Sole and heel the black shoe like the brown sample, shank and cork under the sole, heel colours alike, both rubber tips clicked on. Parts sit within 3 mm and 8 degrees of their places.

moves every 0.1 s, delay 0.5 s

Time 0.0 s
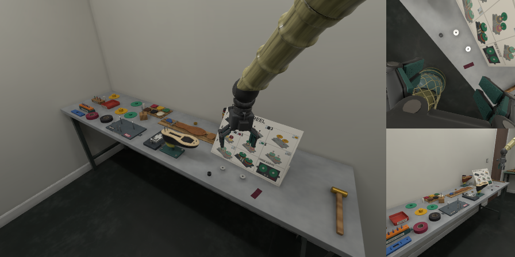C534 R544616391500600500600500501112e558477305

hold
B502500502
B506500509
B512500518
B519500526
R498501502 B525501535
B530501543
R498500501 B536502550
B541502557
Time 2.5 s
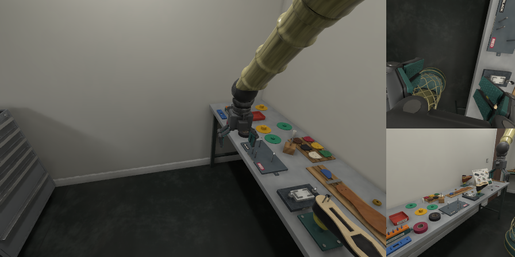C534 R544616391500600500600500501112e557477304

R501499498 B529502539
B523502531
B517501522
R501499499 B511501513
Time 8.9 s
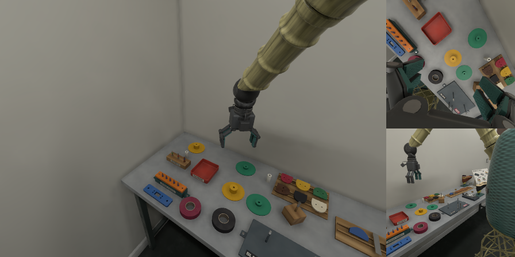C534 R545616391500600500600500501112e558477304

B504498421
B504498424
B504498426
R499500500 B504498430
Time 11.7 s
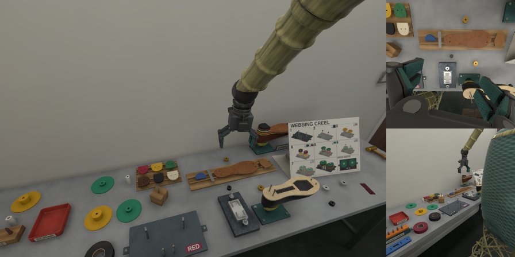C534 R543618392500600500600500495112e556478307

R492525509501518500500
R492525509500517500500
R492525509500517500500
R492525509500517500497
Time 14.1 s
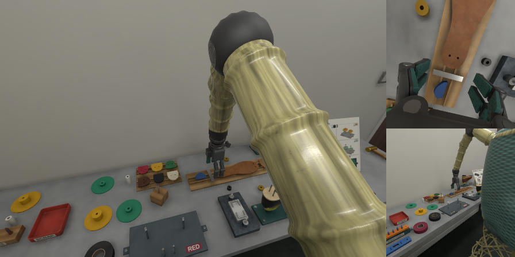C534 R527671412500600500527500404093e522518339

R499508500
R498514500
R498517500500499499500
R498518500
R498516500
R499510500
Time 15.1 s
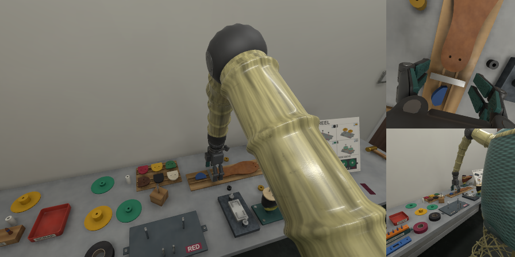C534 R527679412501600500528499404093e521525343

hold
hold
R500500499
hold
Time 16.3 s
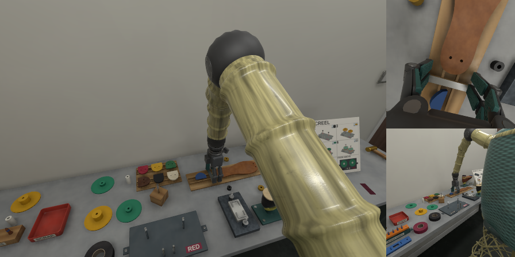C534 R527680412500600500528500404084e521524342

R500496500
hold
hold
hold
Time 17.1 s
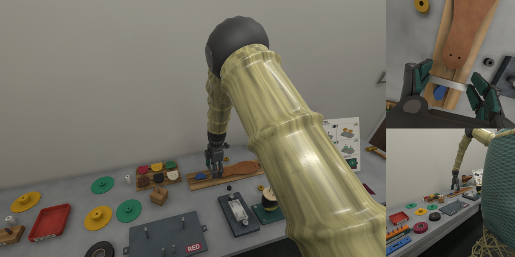C534 R526673412501600500528500404084e521520340

R523476484500484500500
R526473482500482500500
R528471481500481500500
R528472481499481500500
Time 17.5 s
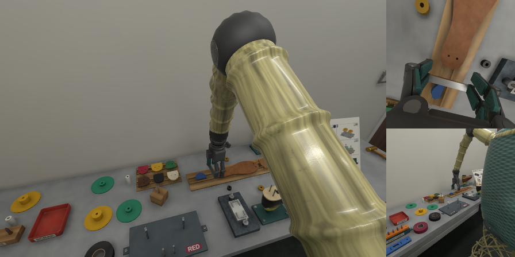C534 R530670410500600500535500406084e524516338

R528472481499481500500
R528472482499481500500
R528472481500481500500
R528472481500481499500
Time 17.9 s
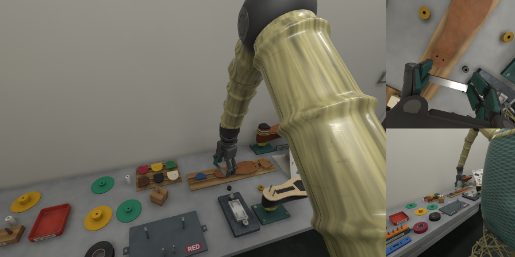C534 R541659402500600501558501419084e537504333

R528474481499481499500
R528476481499481500500
R528482481499481500500
R529487482500481500500
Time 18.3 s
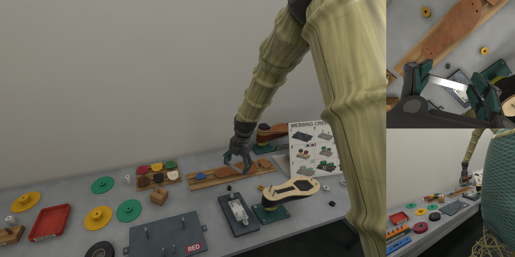C534 R553647394499600501579501439084e552492323

R528493482500481500500
R528498481500481499500
R528500481500481499500
R527500481499481500500
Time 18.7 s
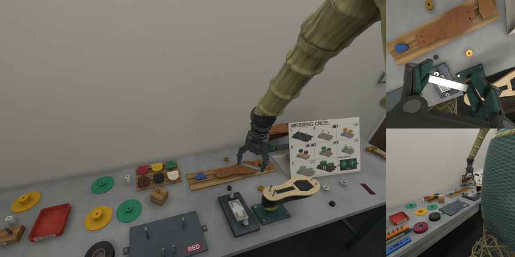C534 R565637386499600500593501464084e566484313

R527500482499482500500e535500485
R526502482500483500500e533501486
R522504484500485500500e526502489
R517504488500488499500e519502492
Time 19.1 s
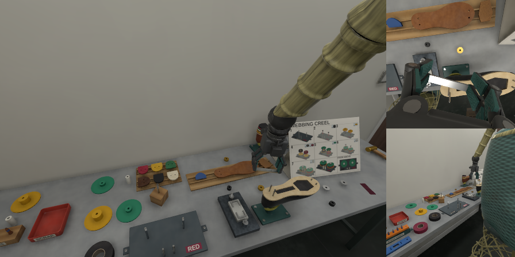C534 R578635377500600500600500493084e581481306

R510504492500492499500
R505502496500495500500
R502501498
hold
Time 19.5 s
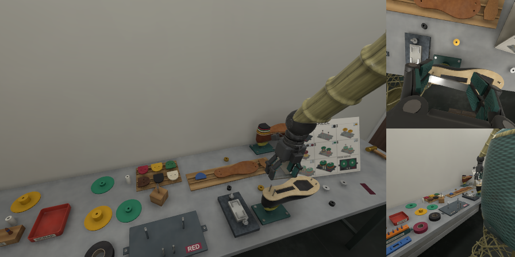C534 R588636370499600500598501519084e595481300

R500499500
hold
hold
hold
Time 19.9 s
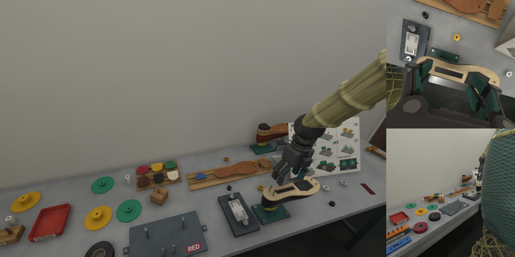C534 R592637368499600500596501527084e599482299

hold
hold
hold
hold
R499503500
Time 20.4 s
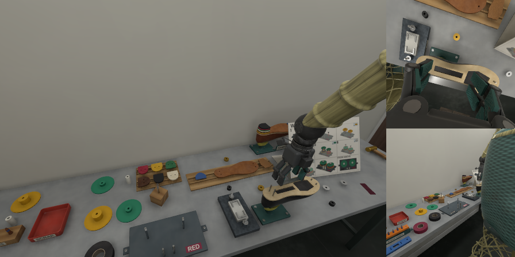C534 R592637368499600500596501527084e600482298

R499506500
R499511500500500499500
R499516500
R498519500
R498519501
R499516500
R499512500
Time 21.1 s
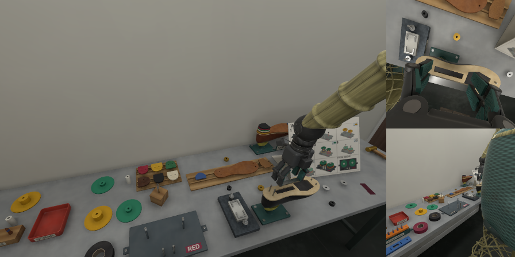C534 R592639368500600500596500527084e599483301

R499506500
R499503500
hold
hold
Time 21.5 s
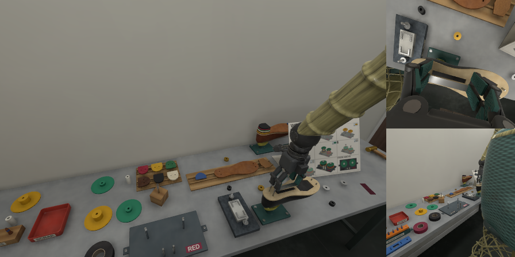C534 R591648368500600500596500527084e597487307

hold
R500499499
hold
hold
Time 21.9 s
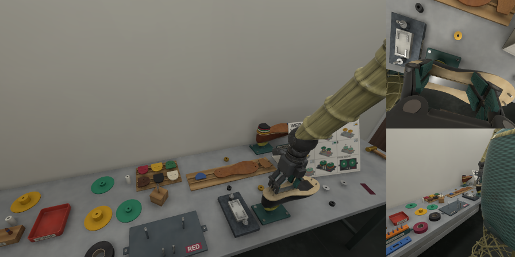C534 R591650368500600500596500527084e597489309

hold
hold
hold
hold
R500500501
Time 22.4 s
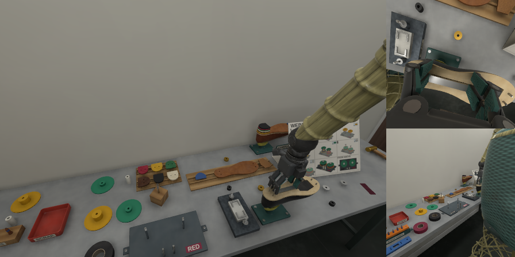C534 R591650368500600500596500527084e597489309

hold
hold
R500499500
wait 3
R500499500500501500500
hold
R499500499
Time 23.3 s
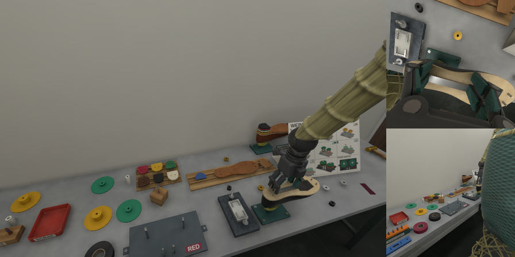C534 R592650368500600500596500527084e597489309

R499500499
hold
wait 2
R500499500500499500500
hold
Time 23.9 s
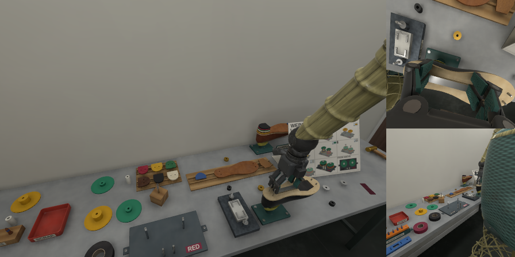C534 R591650368500600500596500526084e597489309

hold
hold
R499500500500500500510
R499500500500500500504
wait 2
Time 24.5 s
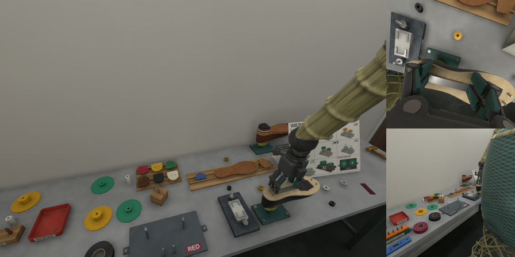C534 R592650368500600500596500527084e597489309

hold
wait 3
R500497500
R500492500
R500489500500500500505
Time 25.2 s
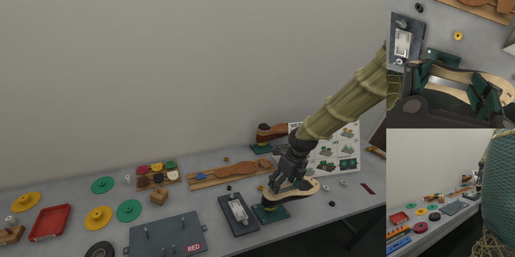C534 R591650368500600500596500527088e597489309

R500488499
R499491500
R499496500
hold
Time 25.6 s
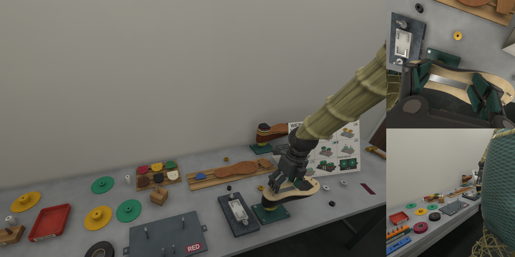C534 R592649368500600500596500527088e597488308

hold
R500496500
R500491500
R500485501
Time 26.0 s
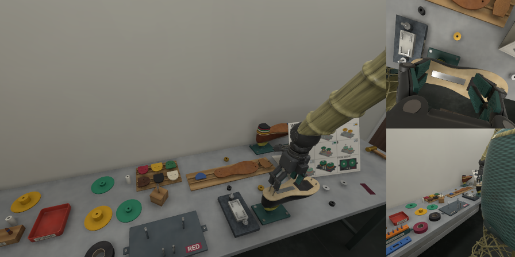C534 R592645368500600500596500527093e598486305

R500480503500500500495
R501477511
R503477521500500500486
R506480533
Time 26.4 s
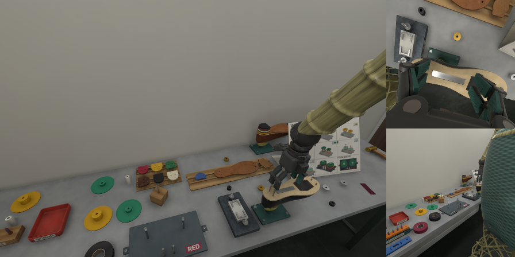C534 R592643368500600500596500527093e598485304

R508484542499500500491
R509486548
R509485551500499500495e506516519
R509485551e505518520
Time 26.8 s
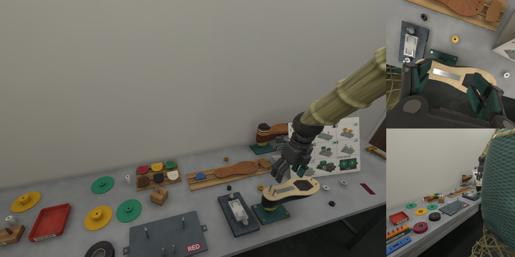C534 R592634373500600500596500527079e599482300

R509486551e502519521
R509486551e500520523
R509486551e499521524
R508489547e498521524
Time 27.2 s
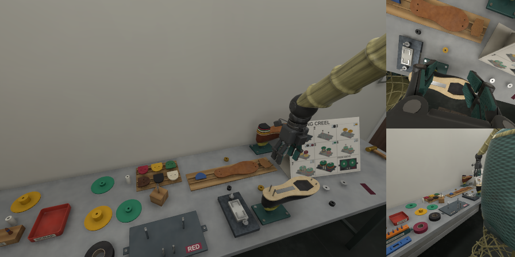C534 R596627393500600499596501528064e601488306

R507494543501499499500e498522523
R505503532e498520520
R504512521e498518516
R501521510
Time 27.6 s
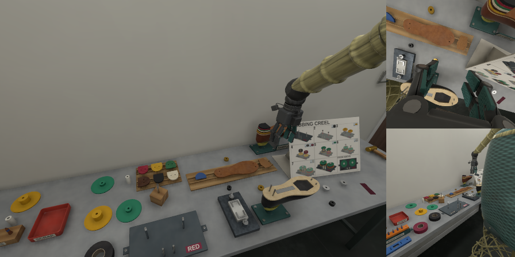C534 R600621415499600499596501528064e602497316

R500527503
R499530500501500500500
R499531499
R500531499
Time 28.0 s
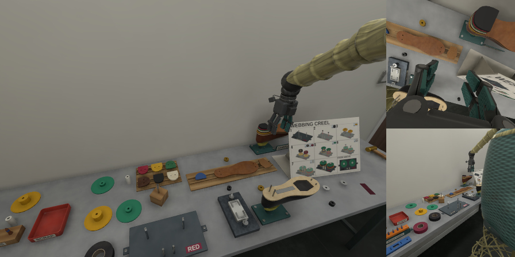C534 R603622430500600499596500529064e601507325

R500530499
R499530500
R499531499
R499530500
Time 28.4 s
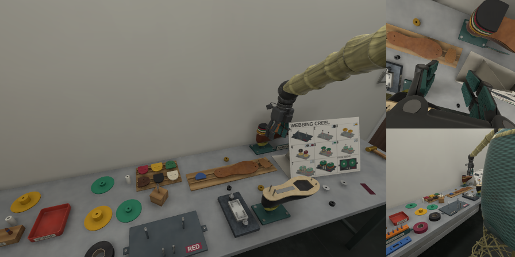C534 R603634431500600500596500529064e601512330

R500530499
R500530500
R500530499
R499527499
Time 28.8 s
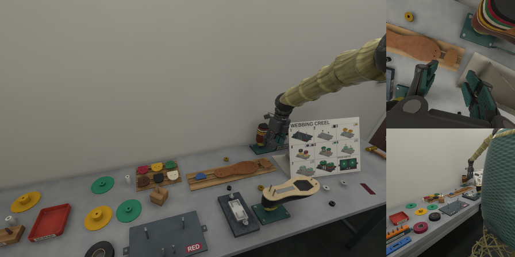C534 R603650431500600500596500529064e601519335

R499523499
R499516500
R500509500
R500504499
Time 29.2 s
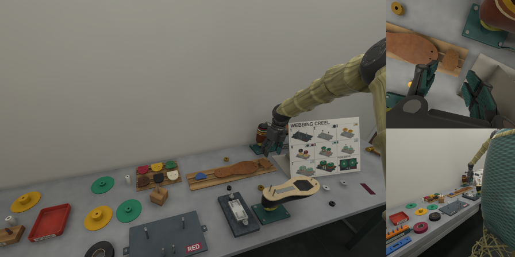C534 R603661431500600500596500529064e601527339

hold
hold
R499499500
hold
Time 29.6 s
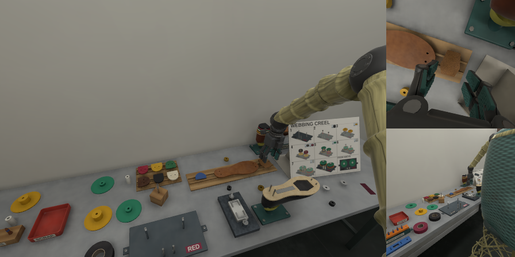C534 R603669431500600500596500529064e601532342

hold
hold
hold
hold
R499499500
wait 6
R499503500
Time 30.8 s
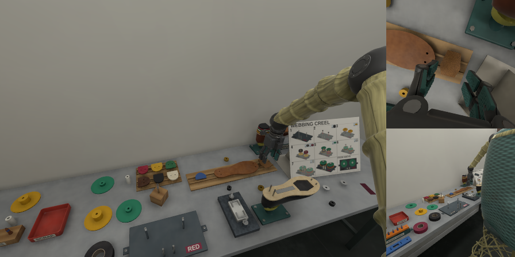C534 R603669431500600500596500529064e601532342

R498507501500499500497
R497513502
R497516503500499500500
R498517502
R499515501501499500500
R499510500
R499505499
R499502500
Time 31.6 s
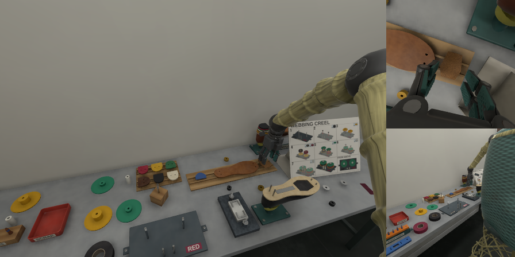C534 R602673432500600500595500530061e600536344

hold
hold
R500499500500500500484
hold
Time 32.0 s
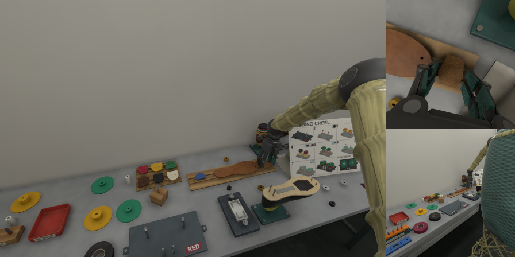C534 R602679432500600500595500531061e600539345

hold
hold
hold
R500497500
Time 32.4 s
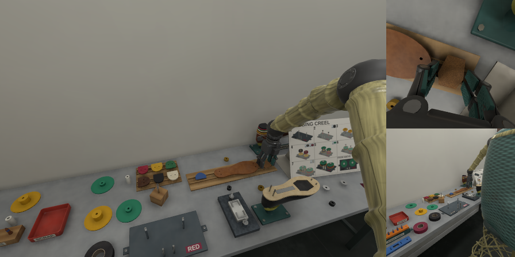C534 R602680432500600500595500531061e600539345

R500495500500500500490
R499491499
R499488499
R499485500
R500485500
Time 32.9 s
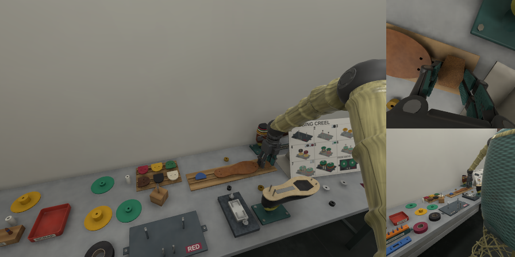C534 R602679432500600500595500531053e600539345

R500488500
R500492500
hold
hold
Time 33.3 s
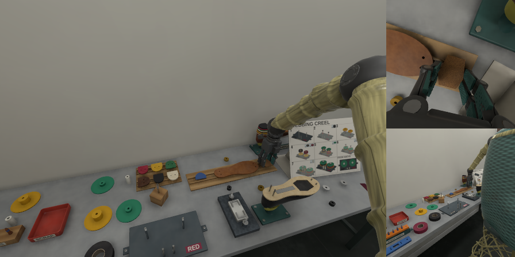C534 R602675432500600500595500531052e600536344

hold
R500497497500502500500e502497498
R500494493500504500500e502493496
R501490488500508500500e500487494
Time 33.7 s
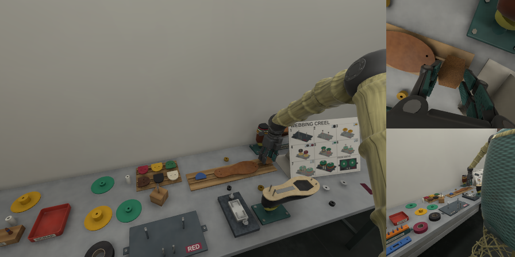C534 R602671432500600500595500531052e600533343

R502487484500512500500e498481491
R502484480500515500500e497477489
R503482477499517500500
R503481476499518500500
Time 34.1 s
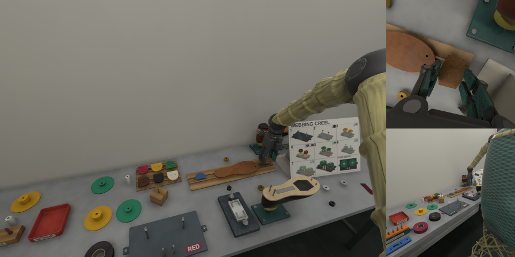C534 R602671431500600500596500529052e601532342

R504481475499518500500
R504482475499518500500
R503482476500518500500
R503483477500518499500
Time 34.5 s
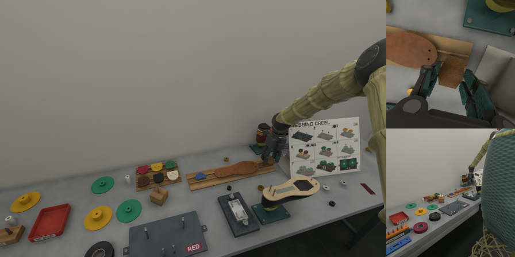C534 R603665424500600501599500510052e599522337

R504483476499518500500
R503483476499517500500
R503483476499517500500
R504483476500518500500
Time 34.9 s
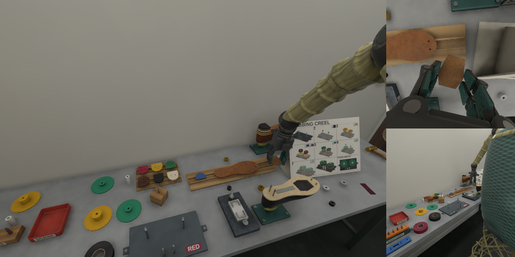C534 R605656412499600501598501480052e596511331

R504483476500518500500
R503485476499518500500
R503488475499518500500
R503491476499518500500
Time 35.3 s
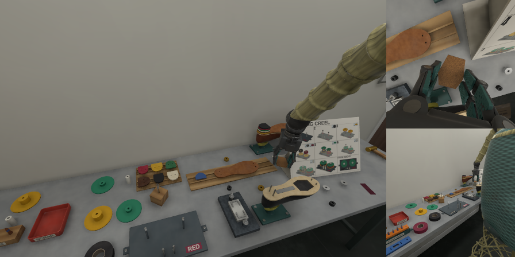C534 R607650403500600500590500457052e592501325

R504494476500518500500
R504497476500518500500
R503499476499517500500
R504500476499517499500
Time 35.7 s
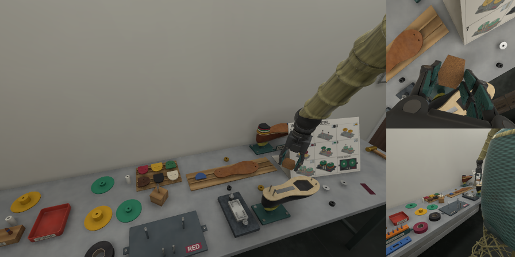C534 R608643393500600500575501434052e588493318

R504502477500517499500
R503503479500516500500
R502504483499513500500
R502504488499508500500
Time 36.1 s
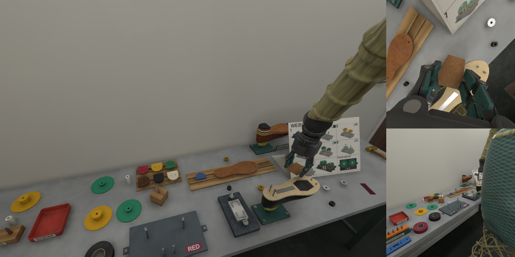C534 R610641382500600501555501416052e584488314

R500503494500505500500
R500501497
hold
hold
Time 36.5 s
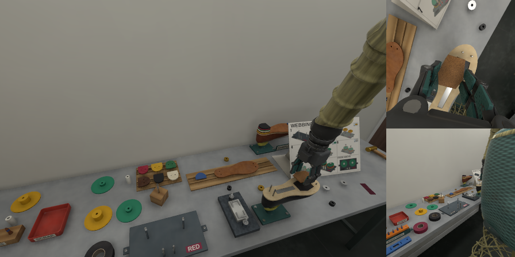C534 R612642373500600500533500406052e580486313

hold
hold
hold
hold
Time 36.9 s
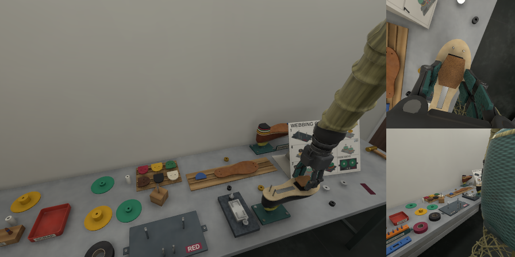C534 R612643370500600500527500404052e580486313

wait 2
R499501500
R499504500
R499507500
R499509500
R499509499
R500507500
R500504500
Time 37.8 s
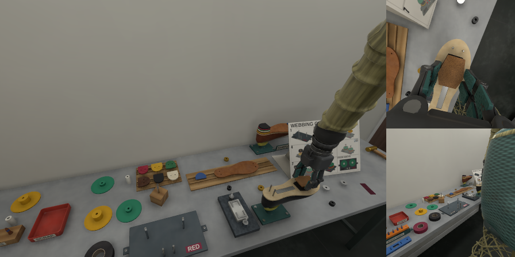C534 R612644370500600500527500404052e580486313

R499502500
R499501500
hold
hold
